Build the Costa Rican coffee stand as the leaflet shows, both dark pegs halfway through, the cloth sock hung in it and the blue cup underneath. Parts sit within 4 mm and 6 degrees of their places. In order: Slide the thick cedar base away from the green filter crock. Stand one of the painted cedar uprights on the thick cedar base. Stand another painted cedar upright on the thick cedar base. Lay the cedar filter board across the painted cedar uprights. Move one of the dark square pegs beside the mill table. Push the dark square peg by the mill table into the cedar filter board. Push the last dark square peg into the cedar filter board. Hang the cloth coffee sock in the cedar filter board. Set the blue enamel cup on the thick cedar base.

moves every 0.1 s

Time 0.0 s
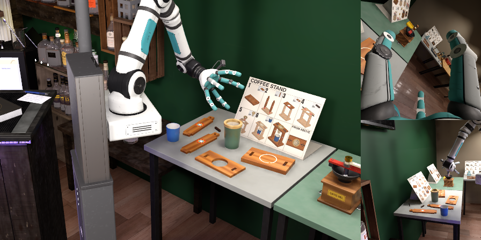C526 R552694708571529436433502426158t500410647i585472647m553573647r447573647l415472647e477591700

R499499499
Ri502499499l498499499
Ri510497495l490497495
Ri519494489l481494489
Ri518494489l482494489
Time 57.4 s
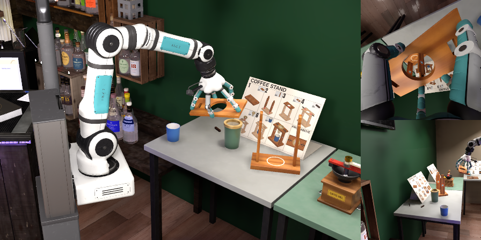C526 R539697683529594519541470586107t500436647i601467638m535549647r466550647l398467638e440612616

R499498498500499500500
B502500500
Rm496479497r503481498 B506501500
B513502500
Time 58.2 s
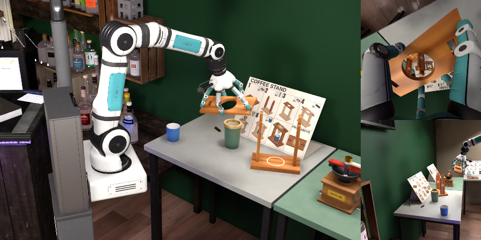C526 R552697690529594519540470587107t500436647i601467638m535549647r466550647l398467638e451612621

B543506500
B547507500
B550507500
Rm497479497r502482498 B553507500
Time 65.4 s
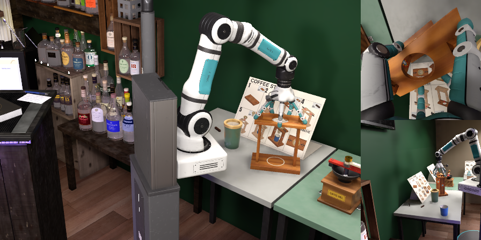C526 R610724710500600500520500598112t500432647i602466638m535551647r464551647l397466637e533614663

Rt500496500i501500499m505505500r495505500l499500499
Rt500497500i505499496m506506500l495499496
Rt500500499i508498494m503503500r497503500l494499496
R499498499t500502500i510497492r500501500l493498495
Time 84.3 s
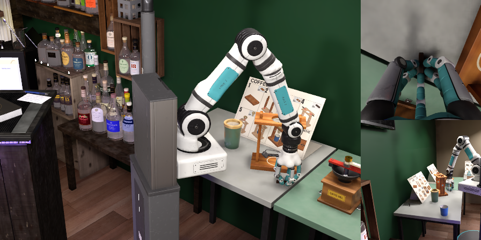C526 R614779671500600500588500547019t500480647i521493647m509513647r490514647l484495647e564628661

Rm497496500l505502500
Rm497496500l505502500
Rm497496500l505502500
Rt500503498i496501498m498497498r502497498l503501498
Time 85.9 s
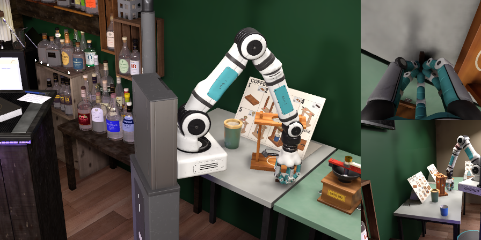C526 R614777671500600500588500547011t500484646i517497645m508508646r493511644l491495646e563627661

R499480499t500503498i495494498m492496495r502498498
R500486499i496495499r502498499l505508496
Rm491496496
Rt500503499m491497496l505507497
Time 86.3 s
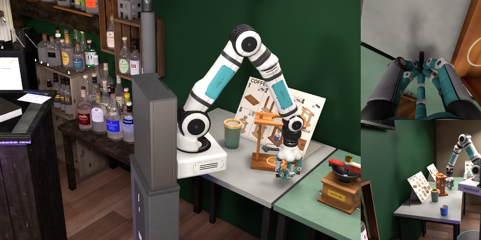C526 R614772671500600500588500547012t500483645i517497645m508508646r493511645l490496646e559624660

Rt500502499i496495499r502498499
R499495499
R501479499r501498499l505506496
R503461500501501498500
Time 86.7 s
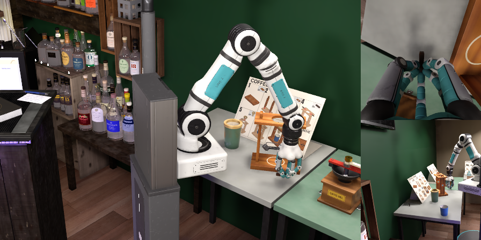C526 R614768671500600500588500547012t500483646i517497645m507509646r493511645l490497646e556622660

R507449500501503496500r501499499
R510444500502504495500
R515443501503504493500
R518444501503504492500
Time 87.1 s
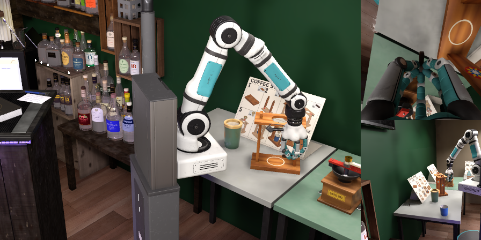C526 R619745671509600503590491542012t500483646i517497645m507509646r492511645l489497646e539615656

R520445502503505491500
R523447505504505490500
R528451510504503491500
R531458517502501493500
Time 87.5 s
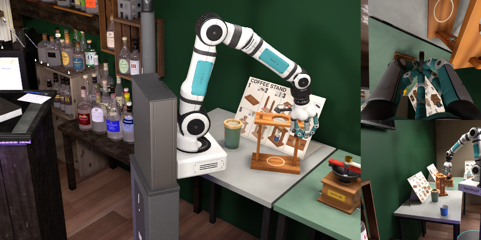C526 R630722674522597507591476535012t500483646i517497645m507509646r492511645l489497646e528612654

R532473530498497499500
R530488543495493506500
R524492551492493511500
R516492550492496512500
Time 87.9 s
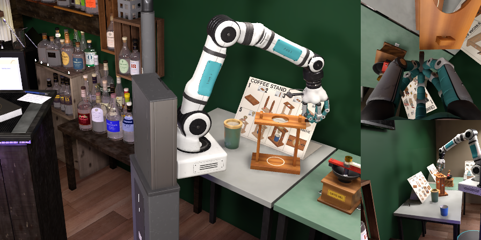C526 R642714692516599502589485543012t500483646i517497645m507509646r492512645l489497646e541616661

R508505533496499508500
R504519513
R501516501501501500500
hold
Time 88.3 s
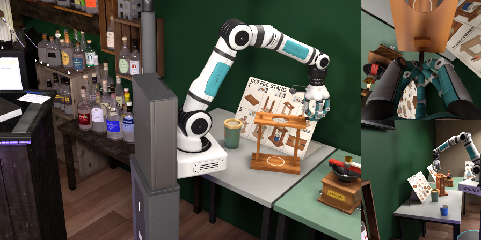C526 R644718701508600497589494544012t500483646i517497645m507509646r493512645l489497646e550620666

hold
hold
hold
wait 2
R496503500
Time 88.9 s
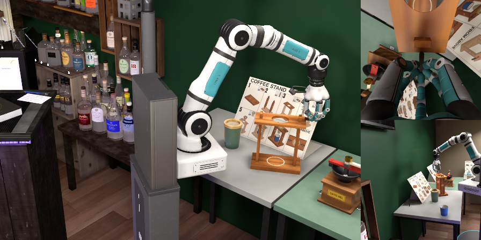C526 R644719701509600498590493544012t500483646i517497645m507509646r493512645l489497646e550620666

R493506501
R492504501
R493501500
R494500500
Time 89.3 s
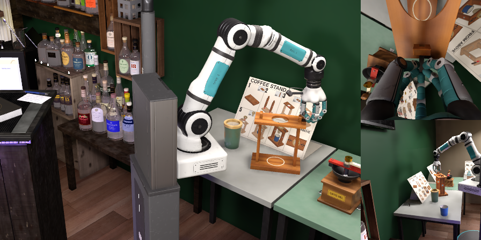C526 R641721702509600498590493544012t500483646i517497645m507509646r492512645l489497646e549620666

R494500500
R493499501
R492499501
R492499500
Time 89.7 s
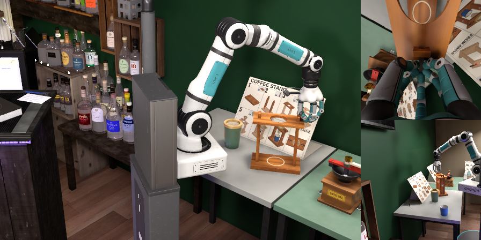C526 R639721702508600498590493544012t500483645i517497645m507509646r492512645l489497646e547619666

R492499500500500499500
R492499501
R492499500
R495499500
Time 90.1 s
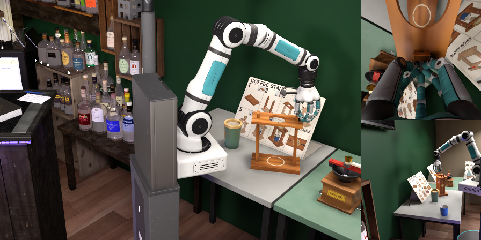C526 R636720703509600498590492544012t500483646i517497645m507509646r492512645l489497646e545618666

hold
hold
hold
R501499498t500501500i498498500m496498498r500499500l503503498
R503499498t500499500i499500500m500499500r500499500l501500500
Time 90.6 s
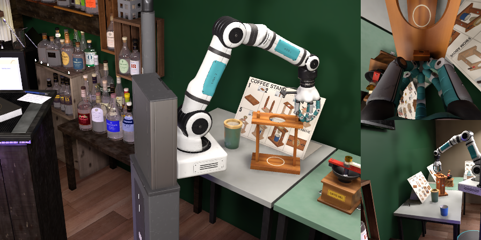C526 R636720703509600498590493544013t500483646i517497645m508509646r492512645l489496646e545618666

Ri501500500m500501500r500501500l499500500
R501499498m500501500r499501500
R500499498501500501500t500499500i501499500r499502500l499500500
R501499498t500499500i501499500m500501500l498500500
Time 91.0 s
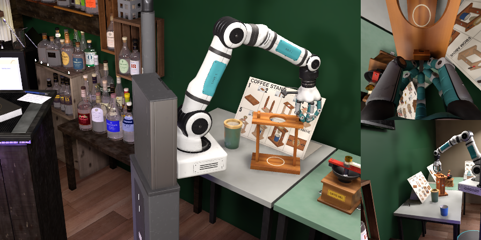C526 R637720703508600499590493544016t500481646i519497646m509510647r492513645l488496646e545618666

R502499498501500503500t500495500i505497500m503505499r497504500l495499500
R502499499501501504500t500489500i510495500m507511499r494508501l488496500
R502499499501501504500t500486500i512494501m509514500r492511501l485495500
R502498498501500504500t500487500i512494501m509514500r491511501l484495500
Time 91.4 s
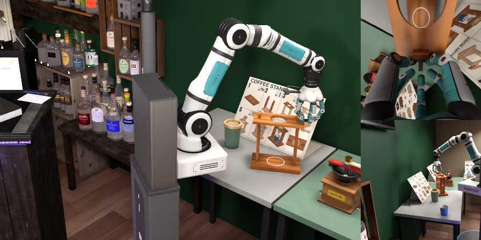C526 R638720703503600500590498543039t500469646i528492646m515521646r486521646l477492646e548619666

R502499498501500504500t500489501i512495501m508512501r491511501l485495501
R503499498501501504500t500490501i512496501m508510501r492511501l487496501
R502499498501501505500t500490500i512496500m508510500r492510500l488496500
R502499498501501505500t500493500r494508500l491497500
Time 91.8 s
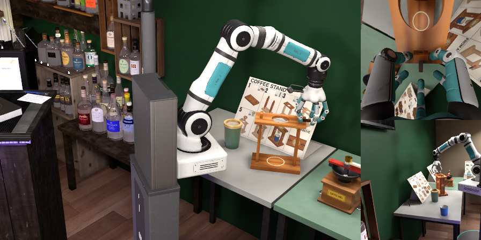C526 R639720702496600501591504542068t500456647i542487647m524533647r476533646l461488647e552621667

R502499498501501504500t500497500i504498500m503505500
R502499499501500504500
R502499499501500503500i498500500
R501499498501500502500
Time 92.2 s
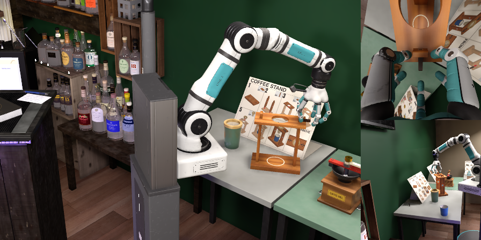C526 R640720702490600502591508542074t500455647i544486647m526536647r474536646l457486647e556623667

hold
R498499499
R491499501
R484499502
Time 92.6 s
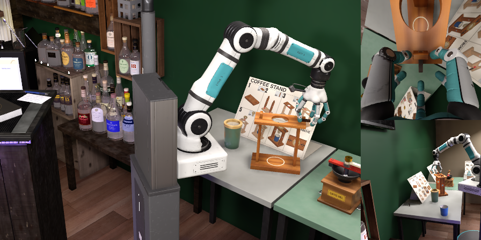C526 R637720703490599502591508542074t500455647i543486647m526536647r473537646l457486647e555623667

R482499503
R485499503
R490499501
R493499500
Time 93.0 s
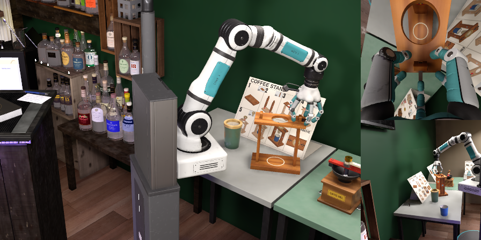C526 R632720704490599502591508542074t500455647i543486647m526536647r473537646l457486647e550620666

R493499500
R493499500
hold
hold
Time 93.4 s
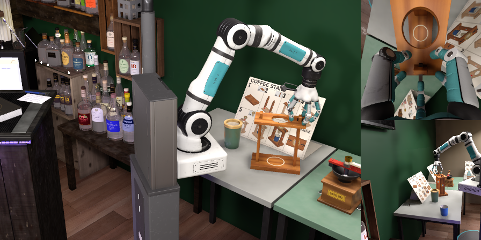C526 R630720704490599502591508542074t500455647i543486647m526536647r473537646l457486647e549620666

hold
R504499498
R508498497
R509495496
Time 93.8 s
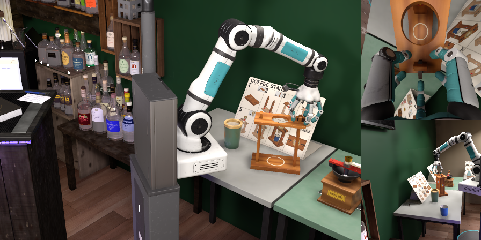C526 R632720704490599502590508542074t500455647i543486647m526536647r473537646l457486647e550620667

R508491496
R505482497
R501477498
R499483499
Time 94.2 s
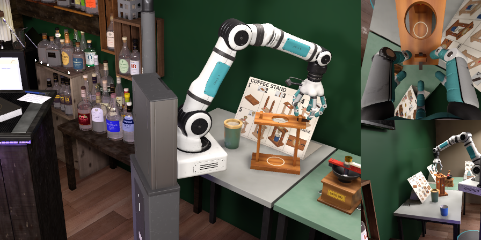C526 R634712703490599502591508542074t500455647i543486647m526536647r473537646l457486647e550620666

hold
hold
hold
R494511500
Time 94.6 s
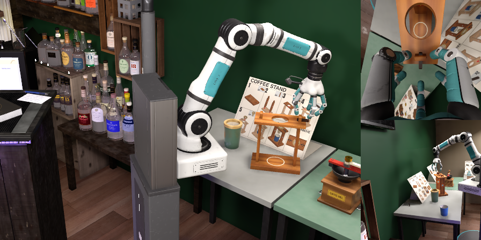C526 R634713704490599502591508542074t500455647i543486647m526536647r473537646l457486647e550620666

R489521501
R488519501
R489510501
R490503501
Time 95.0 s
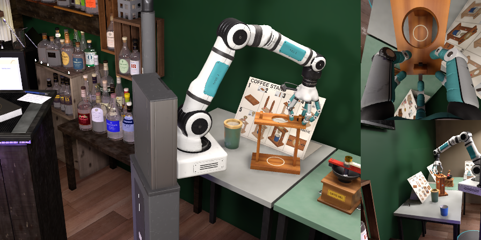C526 R629720704490599502591508542074t500455647i543486647m526536647r473537646l457486647e549619666

R491500500
R493499500
R495499500
R497499500
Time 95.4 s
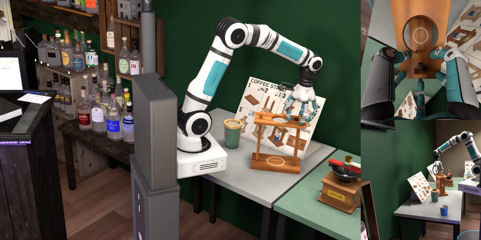C526 R627720705490599502591508542074t500455647i543486647m526536647r473537646l457486647e547619666

R499498499
R504493497
R509485496
R508474497
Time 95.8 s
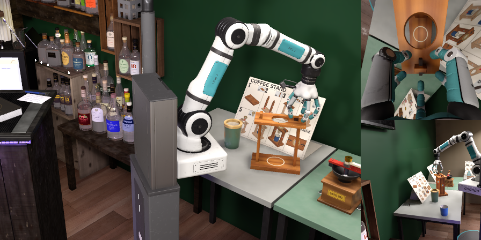C526 R629717705490599502591508542074t500455647i543486647m526536647r473537646l457486647e547619666

R504468498
R501477498499500500500
hold
R500499499
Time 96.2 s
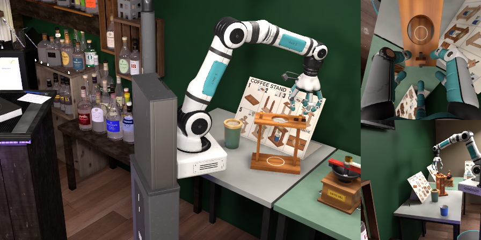C526 R630708704490599502591509542074t500455647i543486647m526536647r473537646l457486647e546618665

hold
R498498500500499499500t500502500i498501500m499498500r501499500l502500500
R493494510500492497500t500505500i495502500m497495500r503496500l505502500
R487490521499484494500t500509500i492503500m495493500r505493500l508503500
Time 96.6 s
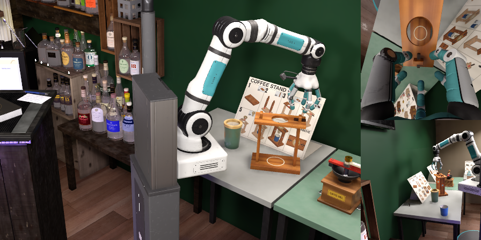C526 R629707706492600501588507546071t500457647i541487647m525535647r474536646l459487647e544618665

R484492530499477492500t500510500i490503500m494491500r506491500l510503500
R485496536499474492500t500511500i489504500m493491500r507491500l511503500
R486499540499472493500t500503499i495502499m497496499r503497499l505501499
R486500542500472493500t500514495i481506492m488484492r511484493l519506492
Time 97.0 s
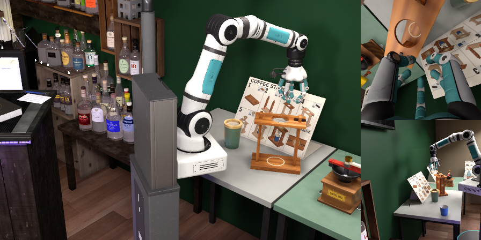C526 R622705724505600498561498579047t500468646i530491646m518525646r481526646l470490646e539616668

R486500543501472494500t500502500i498500500m499498500r501499500l502501500
R485498543501472494500t500502501i499500501m500500501r501499501l501501501
R484499544501472494500t500504499i494502498m496495498r504494498l506502498
R483499545501472495500t500518491i476508486m485479486r515479486l524508486
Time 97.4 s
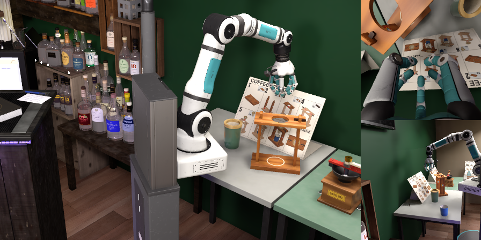C526 R616706744514599503522494597031t500476645i521493644m513518644r486519644l479493644e537617673

R482499546501472495500t500499501i502500501m501501501r499501501l498499501
R480499547501472495500i510497505m506509505r494508505l490497505
R478499547501472495500m510513508
R476500547500472495500
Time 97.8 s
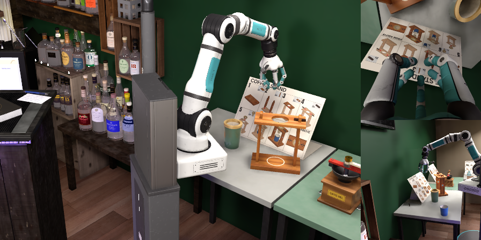C526 R608705763518598509485494599035t500474646i524492645m515520646r485521646l476492645e536618679

R475500547500471495500
R473501547500471495500
R472502546500472496500
R470503546500472496500
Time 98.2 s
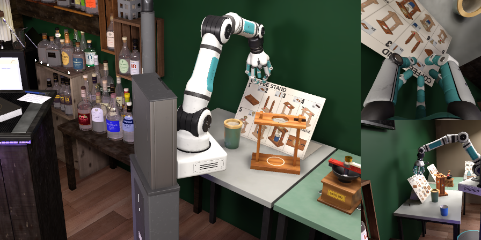C526 R595707787519597517440498580039t500472647i526492646m516522647r484522646l474492646e535622688

R468504546500472495500
R467505545500472495500
R466507544500472496500
R465509543499472496500
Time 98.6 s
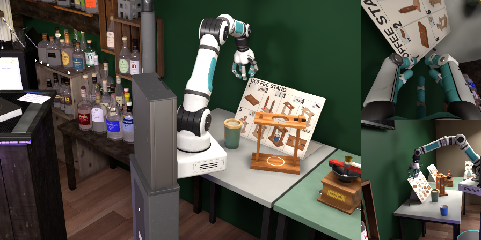C526 R580710807517596523412504548039t500472647i526492646m516522647r484522646l474492646e533627698

R463512541499472496500
R463515539499471496500
R464518537498471496500
R465523535497472496500
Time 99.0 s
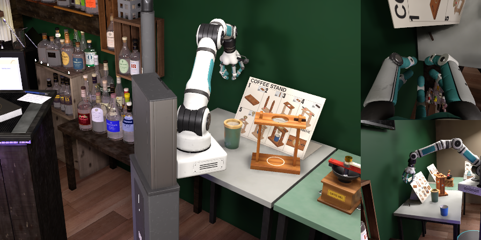C526 R566716822513596526401510511039t500472647i526492646m516522647r484522646l474492646e530635710

R468531532496472496500
R473538527495473497500
R483547518493476499500
R495553509492479500500
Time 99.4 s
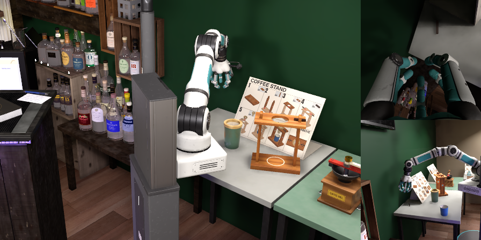C526 R554736835507598520407513466039t500472647i526492646m516522647r484522646l474492646e529650723

R509555497491485501500
R520552487491492502500
R528548479491498503500
R530542475492501503500
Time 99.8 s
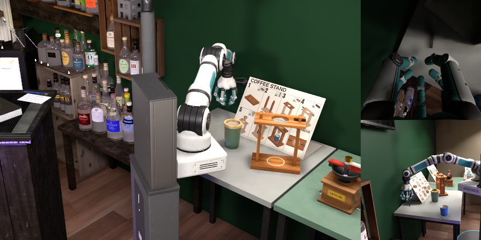C526 R564759829502600506411504456039t500472647i526492646m516522647r484522646l474492646e535665730

R526533477493503502500
R519523481495504501500
R510511489
R503502495499501500500
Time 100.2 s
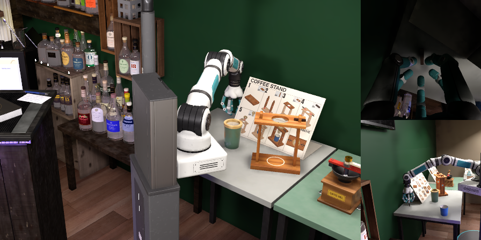C526 R571768823500600500409500459039t500472647i526492646m516522647r484522646l474492646e540670731

hold
hold
hold
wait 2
R498511498501499500500
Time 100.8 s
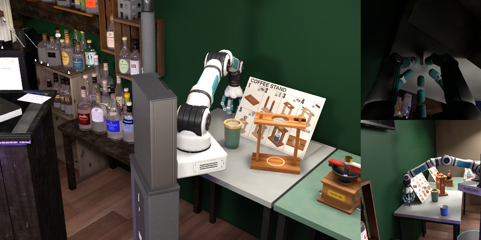C526 R571768823500600499409500459039t500472647i526492646m516522647r484522646l474492646e540671731

R497522497
R497522497
R498514498
R499510498
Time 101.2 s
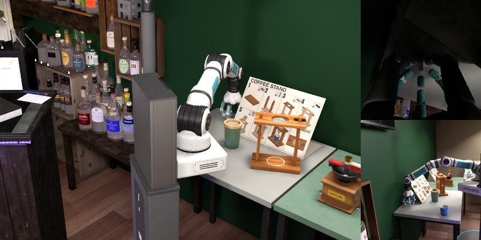C526 R570776822500600500409500458039t500472647i526492646m516522647r484522646l474492646e540674732

R500509499
R500506499
hold
R499501498t500503500i498501500m498497500r502498500l503501500
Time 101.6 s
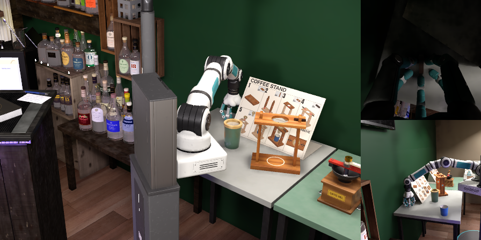C526 R570779822500600500409500458039t500473646i526492646m516522646r484522646l474492646e541676733

Rt500505500i496501500m497496500r503496500l504501500
hold
Rt500505500i496501500m497496500r503496500l504501500
Rt500505500i496501500m497496500r503496500l504501500
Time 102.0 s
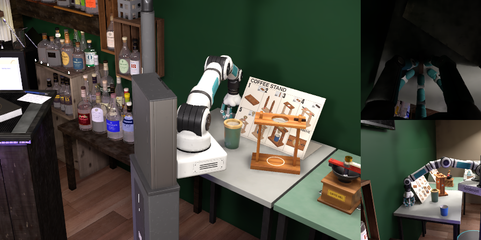C526 R570779822500600500409500458028t500478646i522493646m513518646r487518646l478493646e541676733

Ri496501500r503496500l504501500
Rt500505500i496502500m497496500r503496500l504501500
Rt500499500i501500500m497496500r503496500l504501500
Rt500499500m497496500r499500500l504502500
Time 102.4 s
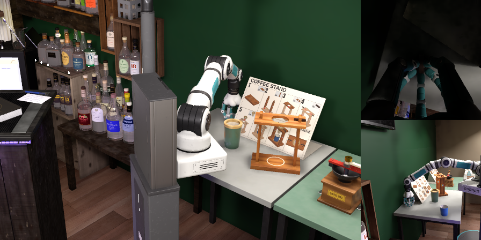C526 R570779822500600500409500458020t500481647i521494647m510514647r489515647l483494647e541676733

Ri501499500m497496500r499501500l505502500
Rm497496500l505502500
Rm497496500l505501500
Rm497496500l505501500
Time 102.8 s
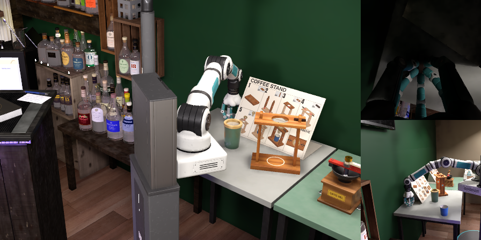C526 R570779822500600500409500458019t500480647i521493647m507510647r488516647l487496647e541676733

Rm499499500l505502500
Rt500504498i495501498m497496497r503496498l505502497
Rt500508496i490503495m494492493r506491495l509503493
Rt500510495i486504493m491488491r509488493l513504491
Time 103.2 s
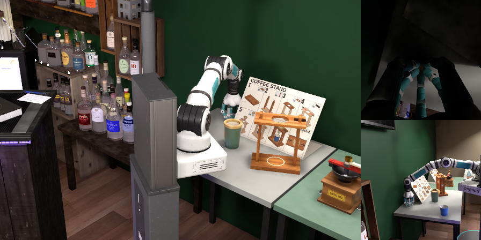C526 R570779822500600500409500458013t500483645i518496645m507508646r491512645l490496646e541676733

Rr507491494
Ri491499496m491491493r505494496l511507493
Ri492498497l510508493
Ri492497497m490492493l509509493
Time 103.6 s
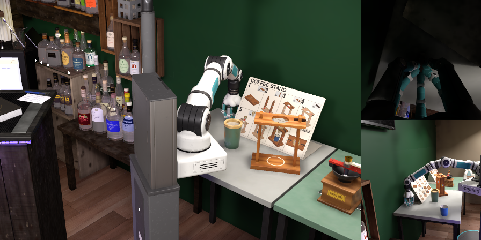C526 R570779822500600500409500458010t500484645i516497644m508507646r492510644l491495645e541676733

hold
hold
R500496498t500505497i494495497m491493494r504496497l507509494
R500490498t500504498i495494498m492495495r503497498l506509495
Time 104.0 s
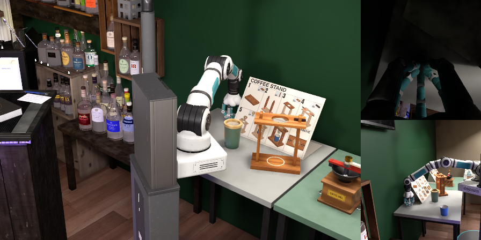C526 R570778822500600500409500458011t500484645i517497644m508507646r492511644l490495645e541676733

R499482498t500503498i496494499r502498498l505508496
R499478498t500503499m492496496l504508497
R499484499r502498499l503508497
R499494499500499500500t500503499i497495499m492497496
